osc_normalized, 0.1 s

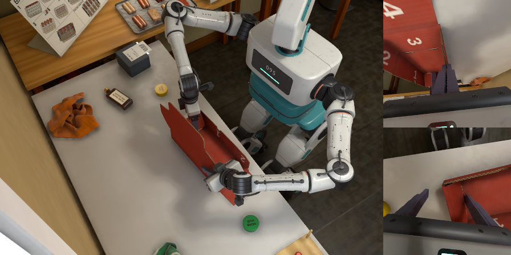R 424 -139 29, -3 -2 -100, 39 92 -3, 104. L 534 87 76, -2 -72 -70, 100 -2 -1, 2. Base. Camera 959 613 1388, -32 -45 -84, -78 62 -3

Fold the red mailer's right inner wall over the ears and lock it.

[0.028, -0.013, -0.003, -0.008, -0.003, 0.121, -0.63, 0.000, 0.000, 0.000, 0.000, 0.000, 0.000, 1.00, 0.000, 0.000, 0.000]
